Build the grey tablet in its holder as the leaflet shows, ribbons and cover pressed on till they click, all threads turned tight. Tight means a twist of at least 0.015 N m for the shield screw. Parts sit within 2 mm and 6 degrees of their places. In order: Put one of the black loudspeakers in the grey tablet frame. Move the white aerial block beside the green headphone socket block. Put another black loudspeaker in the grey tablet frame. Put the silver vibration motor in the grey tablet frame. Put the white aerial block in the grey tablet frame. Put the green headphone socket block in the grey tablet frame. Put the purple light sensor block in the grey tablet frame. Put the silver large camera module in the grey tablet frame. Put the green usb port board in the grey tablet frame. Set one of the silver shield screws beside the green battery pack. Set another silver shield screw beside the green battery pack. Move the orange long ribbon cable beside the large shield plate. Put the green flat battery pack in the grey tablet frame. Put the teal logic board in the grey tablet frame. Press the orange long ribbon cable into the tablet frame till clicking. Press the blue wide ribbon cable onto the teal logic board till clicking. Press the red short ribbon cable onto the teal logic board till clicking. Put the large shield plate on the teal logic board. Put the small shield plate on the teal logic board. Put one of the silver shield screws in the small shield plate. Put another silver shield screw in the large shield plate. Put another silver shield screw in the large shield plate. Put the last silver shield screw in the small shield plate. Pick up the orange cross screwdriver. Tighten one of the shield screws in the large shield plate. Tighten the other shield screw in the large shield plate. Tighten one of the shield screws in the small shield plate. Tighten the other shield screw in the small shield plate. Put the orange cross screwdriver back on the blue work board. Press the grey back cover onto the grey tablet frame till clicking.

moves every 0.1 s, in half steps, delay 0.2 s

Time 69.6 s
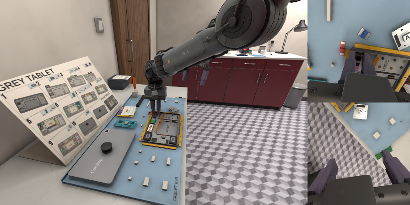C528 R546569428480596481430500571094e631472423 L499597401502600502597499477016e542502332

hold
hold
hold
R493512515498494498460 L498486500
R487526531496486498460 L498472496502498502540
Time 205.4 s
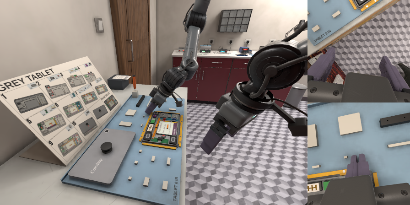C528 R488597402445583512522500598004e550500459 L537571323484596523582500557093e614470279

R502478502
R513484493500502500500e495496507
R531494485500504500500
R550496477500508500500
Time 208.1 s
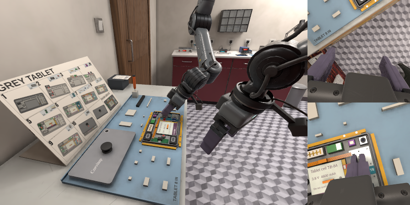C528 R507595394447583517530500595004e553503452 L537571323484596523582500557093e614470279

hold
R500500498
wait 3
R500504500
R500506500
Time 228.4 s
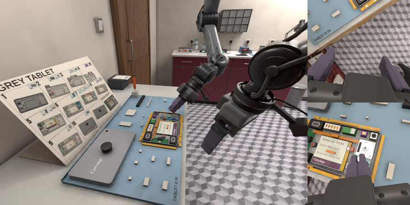C528 R514590394437576486479500598005e566498468 L537571323484596523582500557093e614470279

R430500526508500457500e491502495
R434502528508500459500e501516466
R438514530508500459500
R434528530508500459500
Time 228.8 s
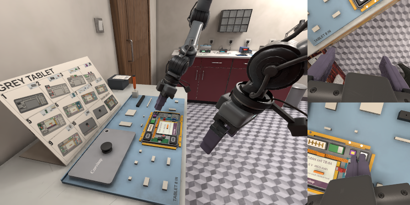C528 R498590399463592492479500598005e559496472 L537571323484596523582500557093e614470279

R448532523507498465500
R465528513506498475500
R485524507503500486500
R494520503
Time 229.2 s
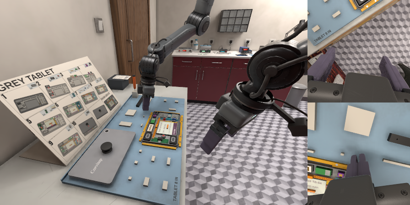C528 R484595406491600498479500598005e552501456 L537571323484596523582500557093e614470279

R498512500
R500504500
R500502500
hold
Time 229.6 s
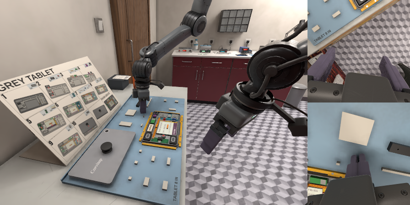C528 R482599407497600499479501598005e546501451 L537571323484596523582500557093e614470279

R500502500500500500510
R500502500500500500507
hold
hold
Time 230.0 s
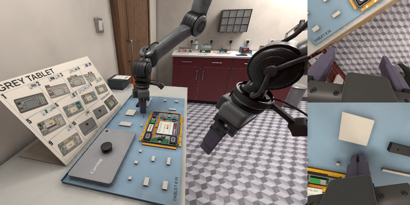C528 R482600407497600499479500598005e546501451 L537571323484596523582500557093e614470279

hold
hold
hold
hold
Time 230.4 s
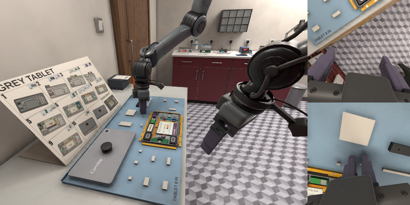C528 R482600406497600499479501598015e546501451 L537571323484596523582500557093e614470279

R500500502500500500496
hold
R500500500500500500503
hold
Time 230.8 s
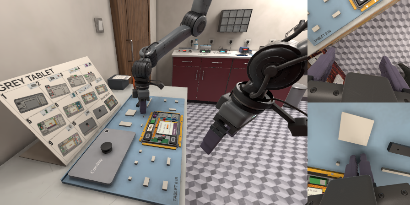C528 R482600407497600499479501598009e546501451 L537571323484596523582500557093e614470279

hold
hold
hold
R502500498
R502500496
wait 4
R494502499500482500500
R490502499500466500500
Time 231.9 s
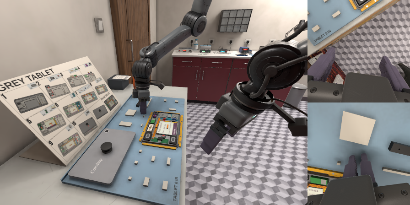C528 R482600406497600499479500598012e546501451 L537571323484596523582500557093e614470279

R490502499500476502500
hold
R496502500
hold
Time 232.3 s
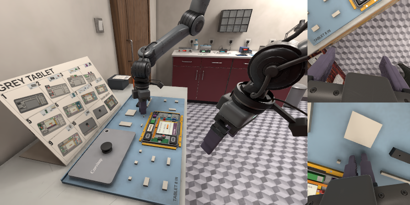C528 R481600406498600499464500593012e544501452 L537571323484596523582500557093e614470279

R496502500500500500497
hold
R496502498
R496502498
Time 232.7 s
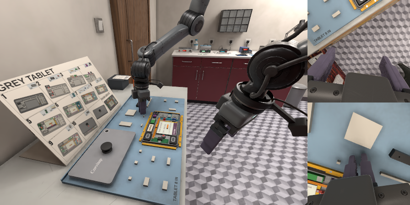C528 R481600406498600499464500593012e543501452 L537571323484596523582500557093e614470279

hold
R498502500498500502497
hold
R500502500
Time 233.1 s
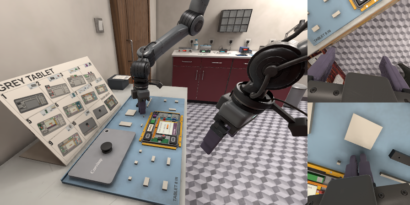C528 R481600406498600499464500593008e543501451 L537571323484596523582500557093e614470279

hold
hold
R500486500500500500509
R502472500
R504472500503506506500
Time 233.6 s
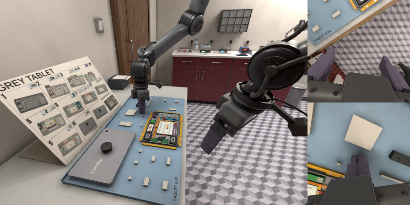C528 R481600406497600498464500593005e543501452 L537571323484596523582500557093e614470279

R506482497503514514500
R509490493502530528500
R511494493504542540500
R517498490500546546500
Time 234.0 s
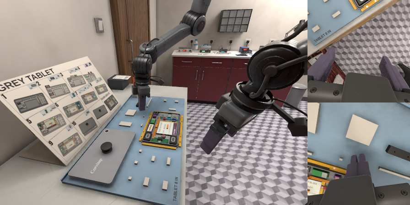C528 R481594405492600500469498595005e547501455 L537571323484596523582500557093e614470279

R517502490496546549500
R516504495494542545500
R514504495493534539500
R508502495495522529500
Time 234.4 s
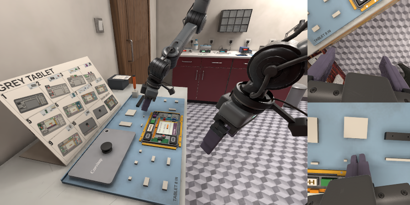C528 R484594403462592508504493600005e551499464 L537571323484596523582500557093e614470279

R502500500497510514500
R498500502
hold
hold
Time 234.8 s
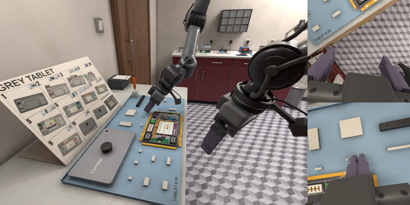C528 R487594403446583512522500598005e550500461 L537571323484596523582500557093e614470279

R502510498e496500496
R504516496498500500500e495502492
R504510496
R506502499
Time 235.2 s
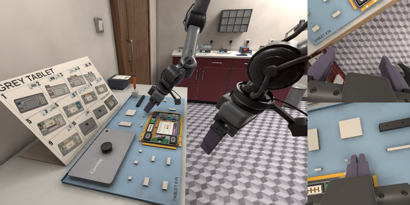C528 R486595403446583512522500598005e550500460 L537571323484596523582500557093e614470279

R506500499
R506500499
R504498500
R504496500
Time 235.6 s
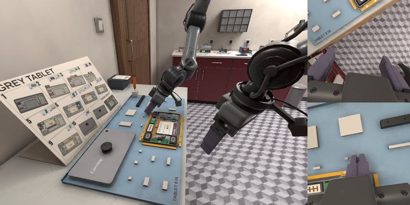C528 R487596402445583512522501598005e550500460 L537571323484596523582500557093e614470279

R500486500
R500478500
R512482497500502502500
R527492490502506504500
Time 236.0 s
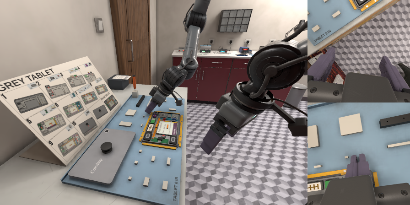C528 R488595402446583512522501598005e550500460 L537571323484596523582500557093e614470279

R551498481502510504500
R564498476502514504500
R572498475503516506500e512514455
R572496473503514506500
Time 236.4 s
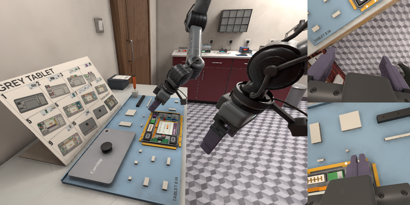C528 R494592400445582514526501597005e551501459 L537571323484596523582500557093e614470279

R562500476503512506500
R553506481502510504500
R535508487500506502500
R520508494
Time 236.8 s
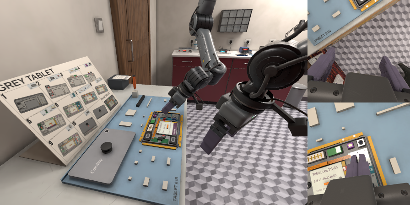C528 R509592395443579521536500593005e555504448 L537571323484596523582500557093e614470279

R508506499
hold
hold
hold
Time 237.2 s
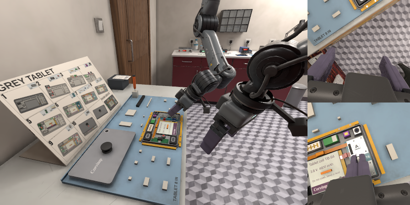C528 R515594393443579523538501592005e558504444 L537571323484596523582500557093e614470279

R500502500503500506505
R500504500507500511500
hold
hold
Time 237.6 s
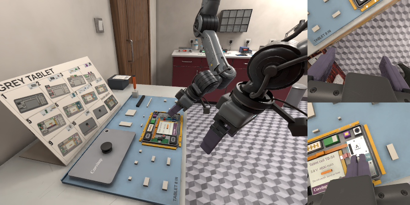C528 R514594393442578524538501592005e558505443 L537571323484596523582500557093e614470279

hold
hold
hold
hold
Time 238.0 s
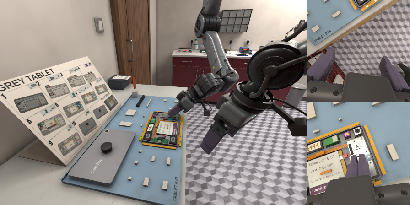C528 R514594393439575525538500592005e559505440 L537571323484596523582500557093e614470279

hold
hold
R500502500
R500504500
R500504500
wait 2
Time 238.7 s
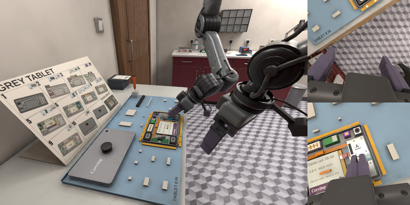C528 R514595393439575525538500592004e559505440 L537571323484596523582500557093e614470279

hold
R500502500500500500510
R500502500500500502504
hold
R500500500500500500500
hold
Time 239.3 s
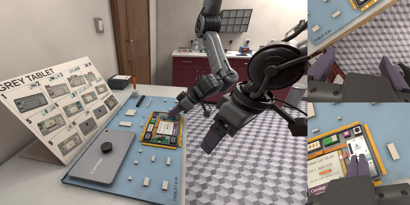C528 R514595393439575525538500592004e559505440 L537571323484596523582500557093e614470279

hold
hold
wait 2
R510490497
R518476494e496498500
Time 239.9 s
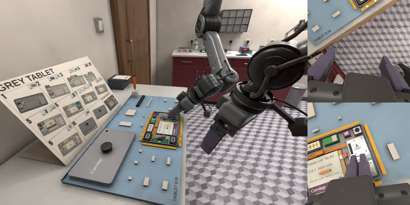C528 R514595393439575525538500592007e559505440 L537571323484596523582500557093e614470279

R516468495
R504466496e509500505
R501464494500500498500e560502503
R506462499e587500502
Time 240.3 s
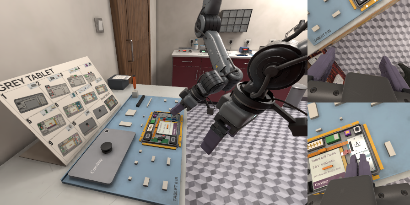C528 R517591392439575525538500592007e559505440 L537571323484596523582500557093e614470279

R507462505502498500500e576496501
R511460507506494497523e569492504
R541462512511482489500e579486513
R560466523518468478500e585480529
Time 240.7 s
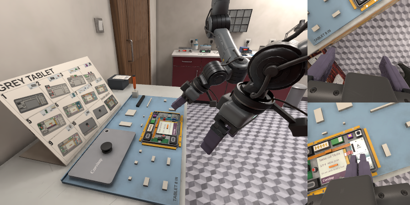C528 R518582392440576525537499593007e573504441 L537571323484596523582500557093e614470279

R534472543525452470500e572478544
R489480561529440463500e551478552
R455484576528432459500e523480558
R437484582527426459500e483486574
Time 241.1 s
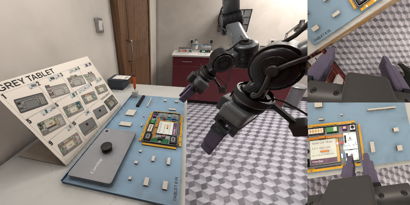C528 R527575397447582522514483598027e590501447 L538571323485596523582500557093e614470279

R429484583523424462500
R431484578519426464500e475480577
R442484569513432469500e526484518
R453486558508440473500e551498463
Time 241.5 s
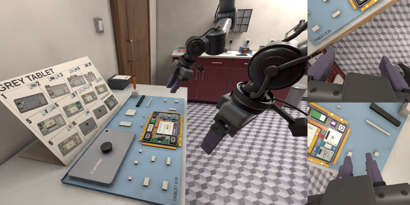C528 R514571414464592514455469584030e588497464 L537571323484596523582500557093e614470279

R453488558506442475500e541514422
R448486565504440476500
R448488567502438476500
R437486564500444480500
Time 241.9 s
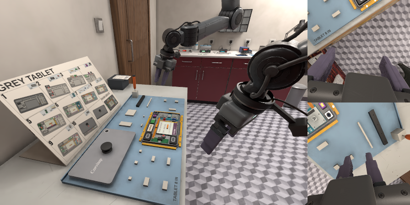C528 R502568429479598508416478549030e594496459 L537571323484596523582500557093e614470279

R417484562500450482500
R403484557499458486500
R398484549497468490500
R415486538497476492500
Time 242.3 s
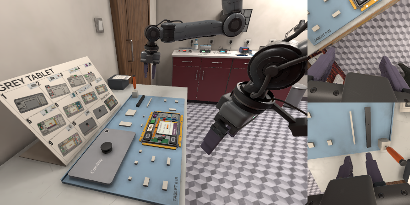C528 R488565443494600503401494509030e581504436 L537571323484596523582500557093e614470279

R438488530499482494500
R467494517
R488498505
hold
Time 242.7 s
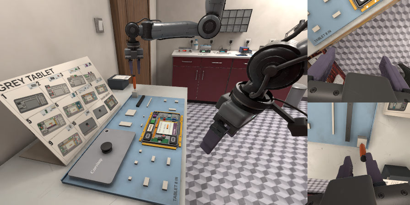C528 R469562451500600500401500488030e557505435 L537571323484596523582500557093e614470279

R500500500
hold
hold
R500512500500498500497
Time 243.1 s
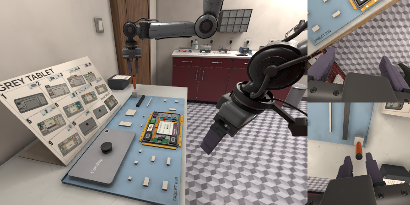C528 R468562452500600500401500488030e556505436 L537571323484596523582500557093e614470279

R500524500
R500538500
R500546500
R500548500
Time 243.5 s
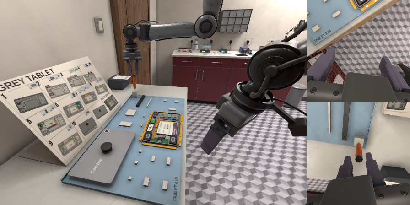C528 R468566452500600500401500487027e556505437 L537571323484596523582500557093e614470279

R500544500
R500534500
R500524500
R500512500
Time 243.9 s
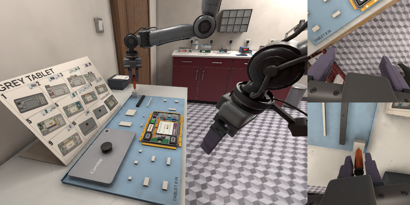C528 R468576452501600500401501487027e555504440 L537571323484596523582500557093e614470279

hold
hold
R500500500500500500497
hold
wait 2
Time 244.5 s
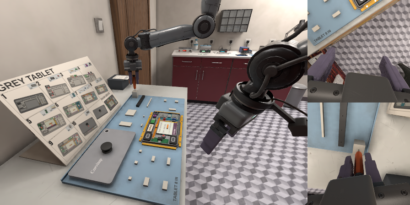C528 R468578452500600500401500487027e555504441 L537571323484596523582500557093e614470279

R500500500500500500497
hold
R500500500500500500497
hold
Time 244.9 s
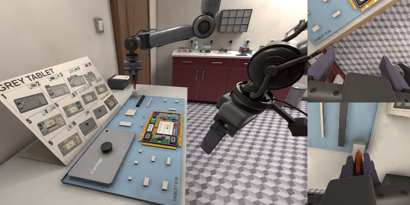C528 R468578452500600500401500487021e555504441 L537571323484596523582500557093e614470279

R500500500500500500497
hold
R500500500500500500497
hold
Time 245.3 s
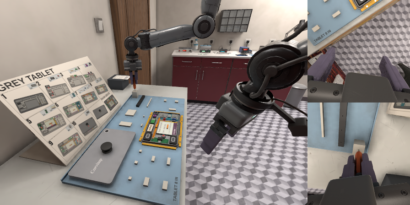C528 R468578452500600500401500487016e555504441 L537571323484596523582500557093e614470279

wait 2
R500476500
R500454500
R500446500
R504450496500502500500
R516466476500512500500
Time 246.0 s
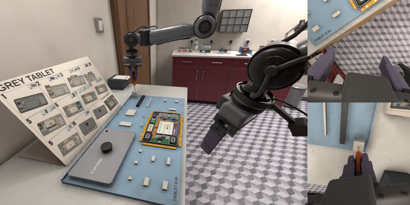C528 R468571452500600500401500487016e555504440 L537571323484596523582500557093e614470279

R534486451500520500500
R548500429500524500500
R557506421500526500500
R560510412500526500500
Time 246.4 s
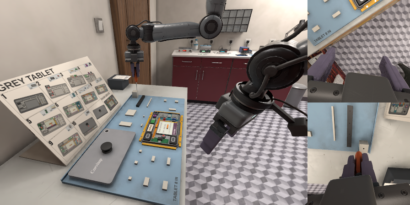C528 R473565445500600500400500497016e560505436 L537571323484596523582500557093e614470279

R566514406500526500500
R568516404500526500500
R566516404498526500500
R562514408498526500500
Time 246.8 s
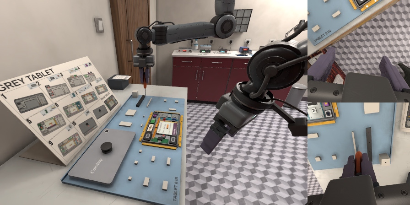C528 R487568425500600501402499518016e574505437 L537571323484596523582500557093e614470279

R557514417500524500500
R546522434500524498500
R534530451498524498500
R520522472498516500500
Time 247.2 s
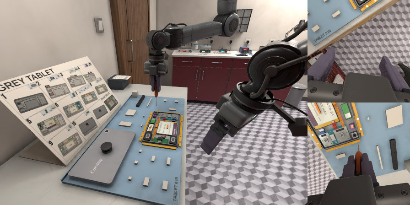C528 R500571406500600501407499536016e581503444 L537571323484596523582500557093e614470279

R507508491
hold
hold
R500502500500524500500
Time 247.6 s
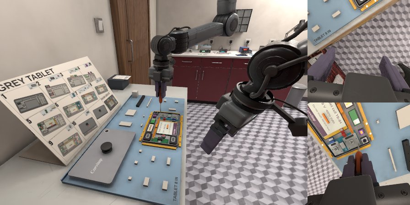C528 R504575401500600500411500545016e581503445 L537571323484596523582500557093e614470279

R498504500500552500500
R498504500500560500500
R498504500500560500500
R500504500500556500500
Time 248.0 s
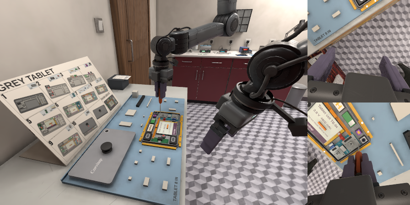C528 R503576400500600500425500566016e581503444 L537571323484596523582500557093e614470279

R500504500500554500500e498500480
R500504500500568500500
R500504498500586500500
R500504500500596500500
